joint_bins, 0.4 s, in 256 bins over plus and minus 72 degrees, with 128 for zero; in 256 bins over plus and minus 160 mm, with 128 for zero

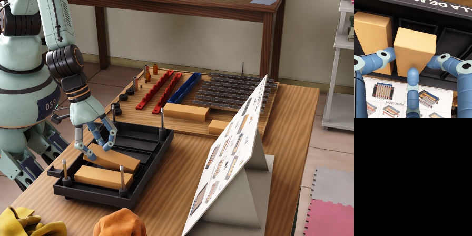R joints 44 32 97 38 31 -145, 440 -376 857, 35 -5 -93, 30 95 6, 33, tips 0 -34 146, 17 21 142, -11 6 139. Torso joints 211. Base. Camera 1011 -1388 1585, -29 82 -48, 94 33 -1

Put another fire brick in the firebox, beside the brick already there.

127 130 127 129 128 127 33 128 128 128 128 128 128 128 128 128 128 128 128 128
